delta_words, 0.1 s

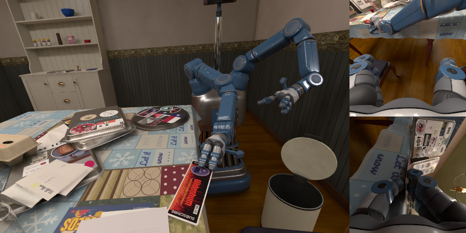R 80 328 402, -46 6 -89, -2 -100 -5, 0, tips 0 -11 115, 15 7 119, -15 8 120. L 438 268 735, -89 38 -24, -21 12 97, 115, tips 0 72 116, 15 -71 117, -15 -71 117. Camera 1092, -2 38 93, 100 6 0

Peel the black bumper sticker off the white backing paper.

R right 12 up 4 away 30 tipnear 3 cw 1 tipleft 2t500510493i500492496m500492497 L right 1 tipaway 0
